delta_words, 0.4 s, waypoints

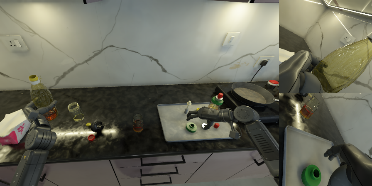R 322 547 392, -10 97 23, -84 -20 51, 86, tips 15 -4 124, 24 97 126, 6 97 125, -10 40 66, -21 39 60. L -465 403 416, -1 13 99, 98 18 -2, 62, tips 15 -7 125, 21 -88 129, 4 -79 125, -12 -83 122, -28 -86 109. Base. Head -3 40. Camera 624, 0 64 77, 100 0 0

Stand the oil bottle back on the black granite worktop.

R right 0t500500500i500500500m500500500r499500500l500500500 L left 52 down 60 away 22 tipaway 3 ccw 11 tipright 11 close 15t500488500i500500499m500502499r500499500l500500500 E501499
